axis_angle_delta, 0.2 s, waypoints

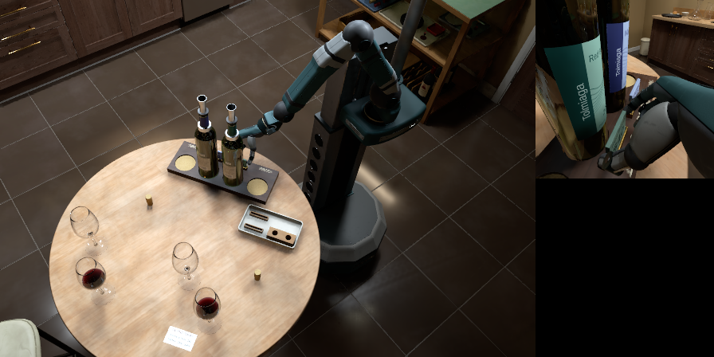R -41 -571 72, 37 -50 -78, -80 -60 0, 45, tips 15 6 124, 15 88 126, 6 43 74. Base. Camera 893 -1102 1451, -47 34 -81, 53 85 4

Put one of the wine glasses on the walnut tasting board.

position: -0.8 1.2 1.8; rotation: -0.04 0.00 -1.00 0.8; gripper: 4.9; thumb: 0.0 -0.3 0.0; index: 0.0 0.3 0.0; middle: 0.0 0.0 -0.1
base: 0.0 0.0 0.0
